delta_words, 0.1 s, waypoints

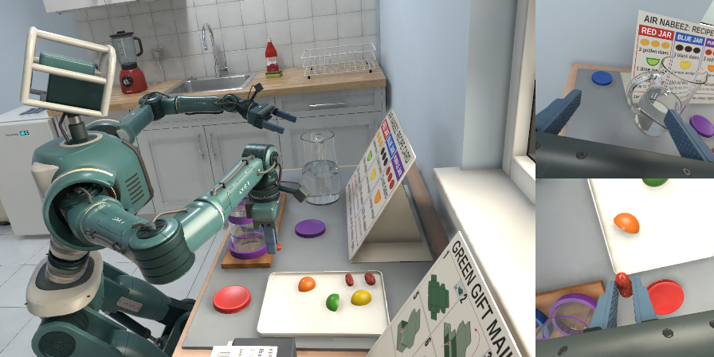R -54 525 847, 0 100 0, -14 0 -99, 19. L 12 420 1423, 86 36 -37, -39 0 -92, 110. Base. Camera 637, -5 39 92, 99 12 0

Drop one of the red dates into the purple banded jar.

R left 13 up 47 away 25 tipaway 0 close 2 L up 1 tipleft 1 B500500500
